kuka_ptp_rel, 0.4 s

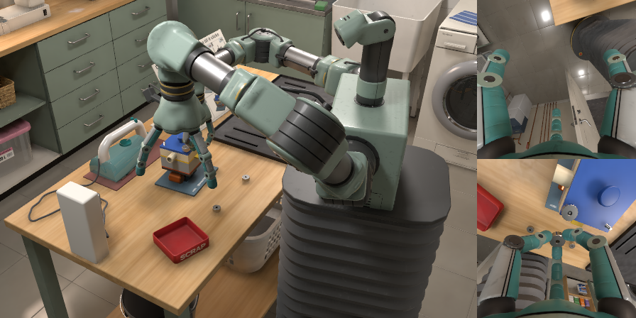R joints 95 31 -93 97 -121 108 -40, 513 -134 180, 0 0 -100, -32 -95 0, 19, tips 0 -16 145, 16 9 147, -15 10 147. L joints -6 133 31 101 -85 122 -102, 347 356 476, 0 0 -100, 0 -100 0, 142, tips 0 82 147, 71 -41 147, -71 -41 147. Torso joints 430. Base. Camera 12 1121 1060, 23 -79 -57, -96 -28 0

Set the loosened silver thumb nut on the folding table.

R: PTP_REL {A1 -14.01, A2 1.05, A3 4.71, A4 12.78, A5 -13.24, A6 2.57, A7 49.10}
R: GRIP(4.5)
L: PTP_REL {A1 -0.05, A2 -0.23, A3 0.06, A4 0.41, A5 0.01, A6 -0.29, A7 0.44}
SET_torso({t1 1.9})
